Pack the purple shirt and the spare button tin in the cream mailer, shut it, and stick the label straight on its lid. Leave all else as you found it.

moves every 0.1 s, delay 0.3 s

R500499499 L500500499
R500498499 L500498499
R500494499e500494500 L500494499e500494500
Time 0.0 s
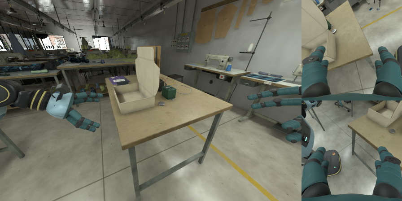C528 R578540305422559522526499596112t519434631i519566631m481566631r481434631e627556235 L447556331573554543519543412112t519566631i519434631m481434631r481566631e378577258

R500488499e500488500 L500487499e500488500
R500480499e500480500 L499480499e500481500
R499474499e500475501 L499474499e500475501
R499467499e500472504 L500468499e500471503
R499467499e500472505 L500467499e500470503
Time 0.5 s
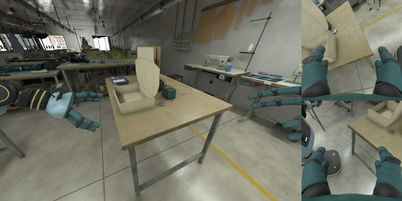C528 R578540305422559522526499596112t519434631i519566631m481566631r481434631e627556235 L447556331573554543519543412112t519566631i519434631m481434631r481566631e378577258

R500470499e500474503 L500470499e500472502
R500472499e500475502 L499472499e500474501
R500474499e500475501 L499474499e500475500
R500475499e500475500 L500475499e500475500
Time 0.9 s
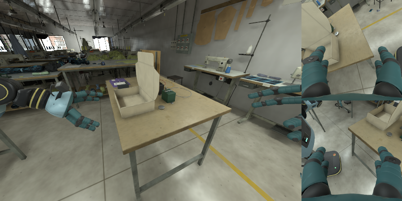C528 R578538305422559522526499596112t519434631i519566631m481566631r481434631e627556236 L447555331573554542519543412112t519566631i519434631m481434631r481566631e378576259

R500476499e500475500 L500475499e500476500
R500475499e500476500 L500475499e500476500
R499475499e500476500 L500475499e500476500
R499475499e500475500 L500476499e500476500
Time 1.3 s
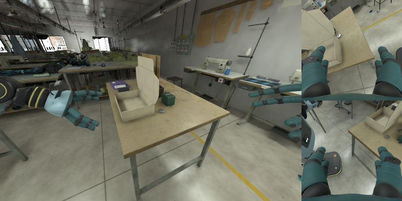C528 R578538305422559522526499596112t519434631i519566631m481566631r481434631e627555236 L447554331573554542519543412112t519566631i519434631m481434631r481566631e378575259

R499474499e500475501 L500475499e500475500
R500475498e500475500 L499475499e500476500
R500475498e500476501 L499474499e500475500
R500476499e500476499 L499476499e500476500
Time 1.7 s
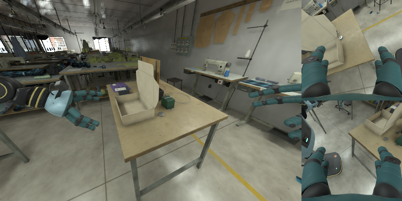C528 R578538305422559522526499596112t519434631i519566631m481566631r481434631e627556236 L447554331573554543519543412112t519566631i519434631m481434631r481566631e378576259

R500475499e500475500 L500475499e500476500
R500475499e500475500 L500475499e500476500
R500475499e500475500 L500475499e500476500
R499475499e500475500 L500475498e500476500
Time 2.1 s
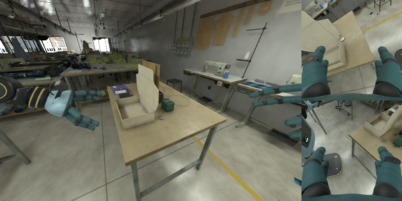C528 R578538305422559522526499596112t519434631i519566631m481566631r481434631e627555236 L446554331573554542519543412112t519566631i519434631m481434631r481566631e378575259

R499478499e500476498 L500478498e500477499
R499483499e501478496 L500483499e500480497
R500489498 L499489499
hold
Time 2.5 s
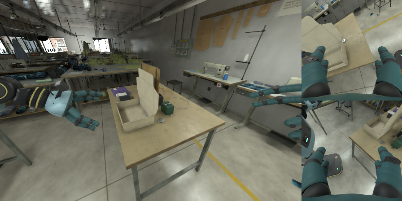C528 R578538305422559522526499596112t519434631i519566631m481566631r481434631e627556236 L447554331573554543519543412112t519566631i519434631m481434631r481566631e378576259

R500498499
L500499499
hold
hold
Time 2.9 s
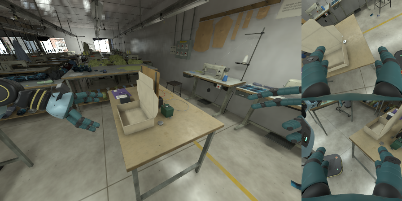C528 R578540305422559522526499596112t519434631i519566631m481566631r481434631e627556234 L447556331573554543519543412112t519566631i519434631m481434631r481566631e378577258

hold
B501502499
B503507498
B506516495
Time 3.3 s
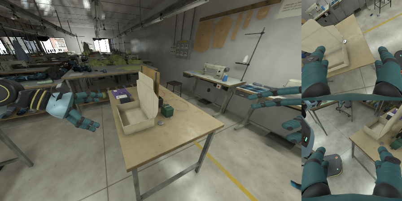C528 R578540305422559522526499596112t519434631i519566631m481566631r481434631e627556234 L447556331573554543519543412112t519566631i519434631m481434631r481566631e378577258

B510525492
B514534489
B518541487
B521548484
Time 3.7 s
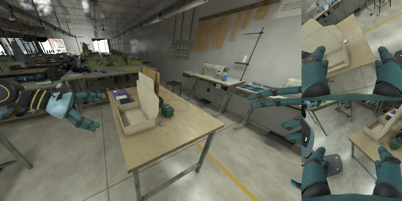C528 R578540305422559522526499596112t519434631i519566631m481566631r481434631e627556235 L446556331572554543519544412112t519566631i519434631m481434631r481566631e378577258

B523553483
B524557481
B525560480
B526562480
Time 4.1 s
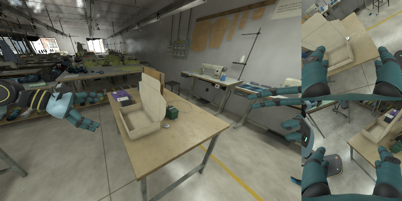C528 R578540305422559522526499596112t519434631i519566631m481566631r481434631e629556235 L446556331572554543519543412112t519566631i519434631m481434631r481566631e380577256

B527562480
B527561480
B525559481
B523555482
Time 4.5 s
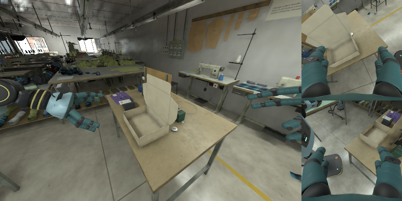C528 R578540305422559522526499596112t519434631i519566631m481566631r481434631e627556235 L447556331573554543519543412112t519566631i519434631m481434631r481566631e378577258

B522550484
B519545486
B516538488
B512529490
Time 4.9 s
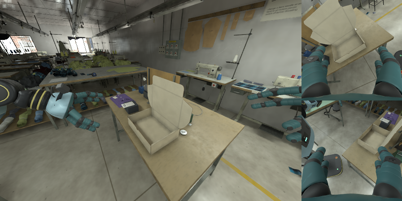C528 R578540305423559522526499596112t519434631i519566631m481566631r481434631e628556234 L447556331573554542519543412112t519566631i519434631m481434631r481566631e379577258

B509520493
R504500497 B505512496
B502505498
B503504498
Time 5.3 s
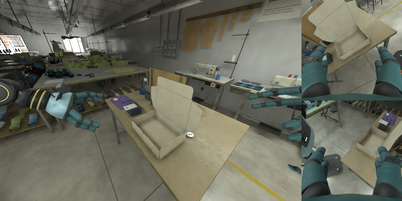C528 R578540304423560522526499596112t519434631i519566631m481566631r481434631e629556234 L447556331573554542519543412112t519566631i519434631m481434631r481566631e380576257

B507508496
B511513494
B515518492
B519522489
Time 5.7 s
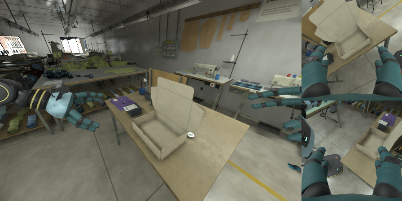C528 R578540305422559522526499596112t519434631i519566631m481566631r481434631e627556235 L446555331572554543519544412112t519566631i519434631m481434631r481566631e378577258

B523527487
B527531485
B530535483
B533538481
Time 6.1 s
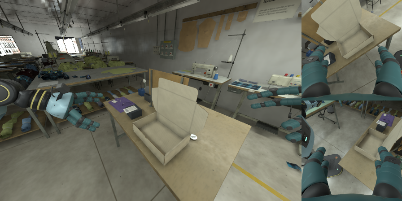C528 R578540305422559522526499596112t519434631i519566631m481566631r481434631e628556234 L447556331573554543519543412112t519566631i519434631m481434631r481566631e379577256

B536542480
B539545478
B541547477
B543549476
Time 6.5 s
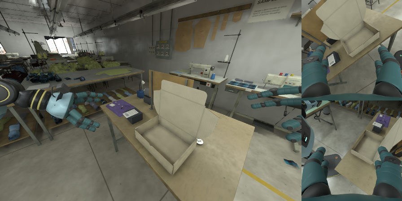C528 R578540305422559522526499596112t519434631i519566631m481566631r481434631e629556234 L447556331572554543519543412112t519566631i519434631m481434631r481566631e380577255

B545551475
B546553474
B547554474
B548554473
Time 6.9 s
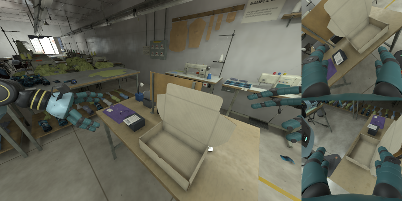C528 R578540305422559522526499596112t519434631i519566631m481566631r481434631e630556234 L447556331572554543519543412112t519566631i519434631m481434631r481566631e380577255

B548555473
B547555473
B547554474
B546552475
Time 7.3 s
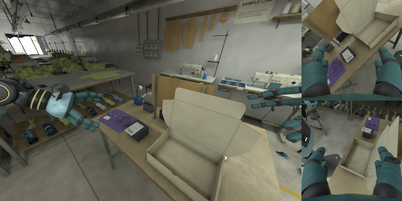C528 R578540305422559522526499596112t519434631i519566631m481566631r481434631e627556235 L447556331573554542519543412112t519566631i519434631m481434631r481566631e378577258

B545551475
B543549476
B541547477
B539544478
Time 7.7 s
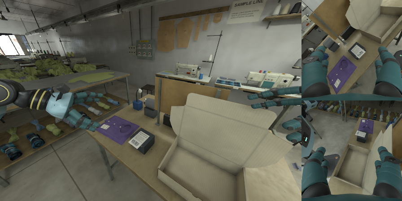C528 R578540305423559522526499596112t519434631i519566631m481566631r481434631e627556234 L447556331573554542519543412112t519566631i519434631m481434631r481566631e378577258

B536541480
B532538482
B529535483
B526531485
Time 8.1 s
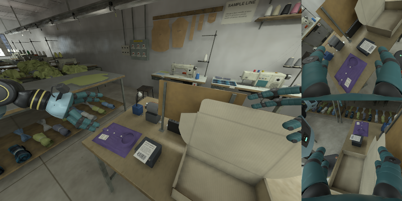C528 R578540304423559522526499596112t519434631i519566631m481566631r481434631e630556233 L447556331573554542519543412112t519566631i519434631m481434631r481566631e380577255

B523526487
B519521489
B515517491
B511513494
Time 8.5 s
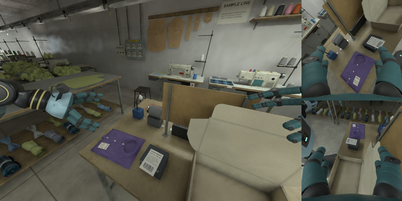C528 R578540304423559522526499596112t519434631i519566631m481566631r481434631e629556233 L447556331573554542519543412112t519566631i519434631m481434631r481566631e380577256

B506508497
hold
hold
hold
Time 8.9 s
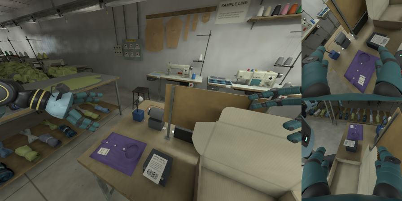C528 R578540304423559522526499596112t519434631i519566631m481566631r481434631e628556234 L447556331573554542519543412112t519566631i519434631m481434631r481566631e379576257

hold
hold
hold
hold
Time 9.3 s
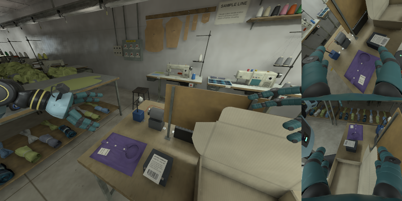C528 R578540305422559522526499596112t519434631i519566631m481566631r481434631e627556235 L447556331572554543519544412112t519566631i519434631m481434631r481566631e378577258

hold
hold
hold
hold
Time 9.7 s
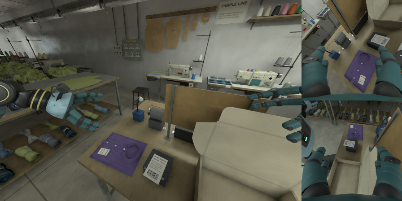C528 R578540305422559522526499596112t519434631i519566631m481566631r481434631e627556234 L447556331573554543519543412112t519566631i519434631m481434631r481566631e378577258

R483498500495502501500t500512500i500488500m500488500r500512500 L496509505496497501500t500488500i500512500m500512500r500488500
R466496500489504501500 L494518511492494502500
R452496502485506502500t500511500i500489500m500489500r500511500 L491526516489491502500t500489500i500511500m500511500r500489500
R446498504483507502500t500501500i500498500m500498500r500502500 L489530518487490503500t500499500i500503500m500503500r500497500
R445500506484508501500t500511501i500483501m500483501r500517501 L488532518486489503500t500488501i500518502m500518502r500482502
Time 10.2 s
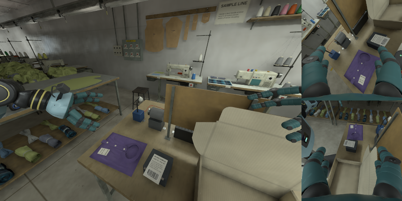C528 R577540305422559521527500596110t519437632i519563632m481563632r481437632e627556235 L446556332572555542520543412110t519563632i519436631m481436631r481564631e378577258

R446502506485508500500t500503499i500497499m500497499r500503499 L489531518486489503500t500497500i500504500m500504500r500496500
R449505507486509500500t500502499i500499499m500499499r500501499 L489530516487489503500t500487500i500519500m500519500r500481500
R452507509487509499500t500509499i500487499m500487499r500513499 L490528515487490503500t500502499i500496498m500496498r500504498
R454510510489509499500t500499500i500502500m500502500r500498500e489492527 L490528514488490504500t500504499
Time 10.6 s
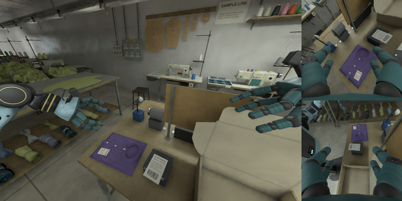C528 R559539306423562516535519592080t519451632i519548632m481548632r481452632e625555247 L443567338566563541529529409080t519549632i519453633m481453633r481547633e379576260

R455512511490510498500e488493527 L490527514488490504500t500506499i500491499m500491499r500509499
R455516513490511498500i500508499m500508499r500492499e486493528 L490528514487490504500
R455519514490512497500e484493529 L491529514487489503500
R456522516491512497500 L491529514487489503500
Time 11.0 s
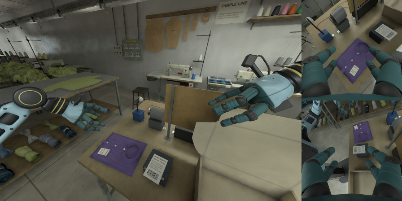C528 R543542310426566514544532584074t519454631i519544632m481544632r481456632e621553257 L439577343559571538538517409079t519549631i519453631m481453631r481547631e380578263

R458524517491513496500 L491529513487489503500
R461525517492513496500 L491526512487490504500
R464526516493513496500 L491525510488490504500
R466528517493513496500 L492524510488490503500
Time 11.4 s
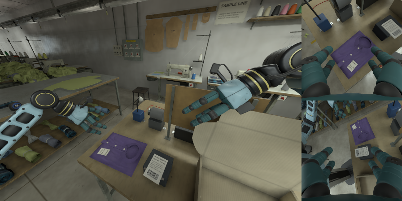C528 R531547314430569515554538575083t519450631i519550631m481550631r481450631e617551264 L437585348553578534547506412083t519550631i519450631m481450631r481550631e382579266

R466531517493514496500 L492524510488490503500
R466534519493515496500 L492524510488490503500
R466537519493516496500 L492524510488490504500
R468538519493516496500 L493524509488491503500
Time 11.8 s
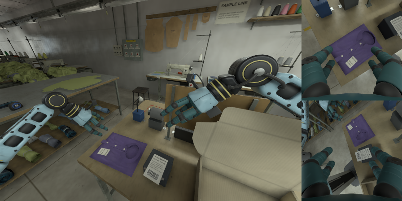C528 R519556320435574517565542563084t519450631i519550631m481550631r481450631e611550272 L433594352547584528557496418083t519550631i519450631m481450631r481550631e385580270

R471538517493516496500 L493522508489491503500
R473538516493515496500 L494520507489491503500
R474539516493516496500 L494519507489491503500
R474542516493516496500 L494520507489491503500
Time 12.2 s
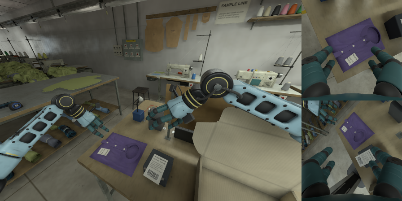C528 R507569327443580521578544545084t519450631i519550631m481550631r481450631e601549282 L430603355541589519566485427083t519550631i519450631m481450631r481550631e390582276

R474545517492517496500e468504519 L495521507489491503500
R477544515492517496500e469505517 L495519507489491503500
R479543513492516497500e470506515 L496517506490492503500
R480544512491516497500 L496516506490492503500
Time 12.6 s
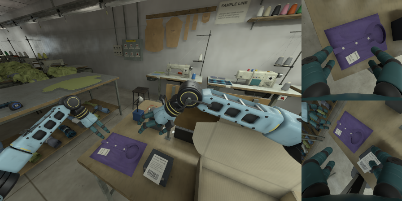C528 R499580332450583523585543529084t519450631i519550631m481550631r481450631e594550287 L428609358538592512573479435083t519550631i519450631m481450631r481550631e393582279

R479547512490517497500 L496517505490492503500
R479547511490517497500 L496516506490492503500
R480547510490516497500 L496516505490493503500
R480551509489518497500 L496516506490492503500
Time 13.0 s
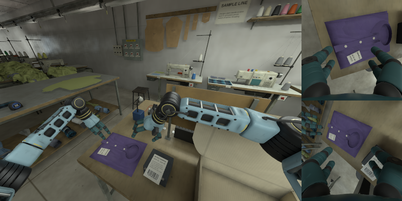C528 R491594336457588522590542509084t519450631i519550631m481550631r481450631e584552292 L427615360534594504579473445083t519550631i519450631m481450631r481550631e397582283

R479556509487519496500 L497517506489491503500
R481552508488518497500 L498515505490492503500
R485543505490514497500 L498511504492494503500
R491527503494509498500 L499506501496496502500
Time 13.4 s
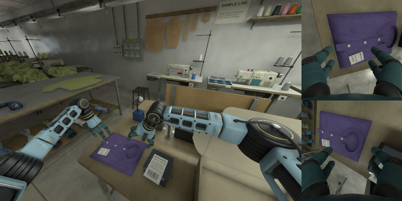C528 R484609340464592518592538487084t519450631i519550631m481550631r481450631e573557296 L425621362532595496584470455083t519550631i519450631m481450631r481550631e403581288

R496514500497505499500
L501500498500499501500
hold
hold
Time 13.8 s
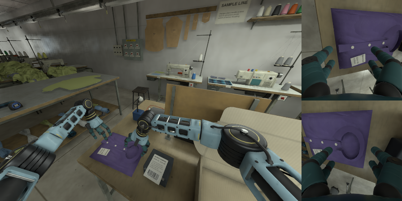C528 R479625342470595511589532467084t519450631i519550631m481550631r481450631e561564297 L424626363530595488588468465083t519550631i519450631m481450631r481550631e409579292

L501499499
hold
hold
hold
hold
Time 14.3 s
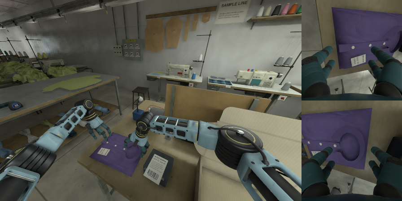C528 R478626342471595511588531466084t519450631i519550631m481550631r481450631e560564297 L424626364530595489588468466083t519550631i519450631m481450631r481550631e410579293

R502499499 L502498497
R502499498
hold
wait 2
R501511499 L501511497
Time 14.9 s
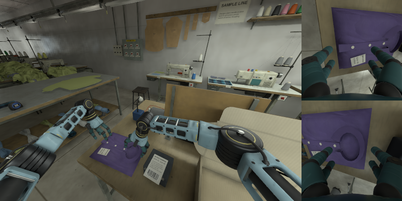C528 R479626342471595511589531466084t519450631i519550631m481550631r481450631e561564297 L424626363530595489588468466083t519550631i519450631m481450631r481550631e409579293

R501522499 L501522497
R500530499 L501529497
R499529500 L502528497
R497521500 L505521496
R494512501 L508512495
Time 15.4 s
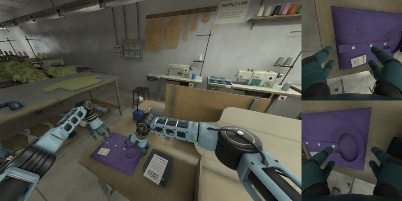C528 R479628342471595511589531466084t519450631i519550631m481550631r481450631e560565297 L424628363530595489588468466083t519550631i519450631m481450631r481550631e409580292

R492504502 L510504495
R491501502 L511501494
R491500503 L511499494
R491499503 L511499494
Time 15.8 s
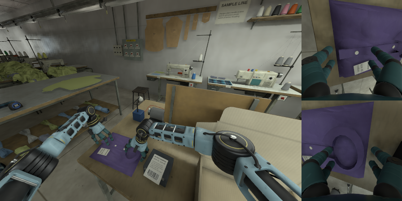C528 R477636343471595511589531466084t519450631i519550631m481550631r481450631e557570297 L425636362530595489588468466083t519550631i519450631m481450631r481550631e410584291

R490499503 L512500494
R489499503i500495501m500495501 L513500494i500505501m500506501
R488500503i500492502m500492502 L514500494i500509501m500509501
R488500503i500489502m500489502 L514500494i500512502m500512502
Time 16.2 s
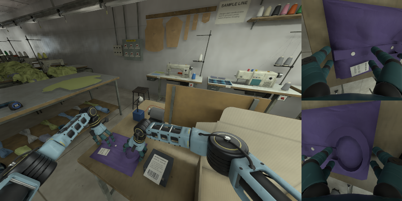C528 R474637344471595511589531466088t519450631i519555630m481555630r481450631e553570297 L428637361529595489589469466089t519550631i519444630m481444630r481550631e409585290

R487500503i500486503m500486503 L515500494i500515502m500515502
R487500504i500483503m500483503 L515500493i500518503m500518503
R486498504i500480504m500479504 L516498493499500498500i500521503m500521503e500501499
R486496504i500476504m500476504 L516496493i500525504m500525504
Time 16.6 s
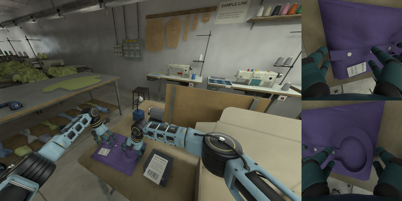C528 R472637345472595511589530465094t519450631i519560629m481561629r481450631e550570296 L430637360528595490589470466095t519550631i519439629m481439629r481550631e408586290

R486493503i500473504m500473504 L517493494i500527504m500527504
R487488502i500470504m500469504 L516488494i500530504m500530504
R488477501i500467503m500467503 L515478494i500533503m500533503
R490465500i500465503m500464503 L512467495i500535503m500535503
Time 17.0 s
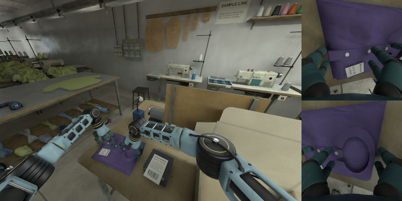C528 R470637346473596510589529465097t519450631i519563628m481564628r481450631e545570295 L433636359528595490589470466096t519550631i519437628m481437628r481550631e408587289

R492456500i500463502m500462502 L511457496i500537502m500537502
R494450499501499503500i500462501m500461501 L511451496i500538502m500538502
R498448498i500462500m500461500 L514449494499500497500i500538501m500538501
R505448496501498503500i500463500m500462500 L520450492499499498500i500537500m500537500e501483507
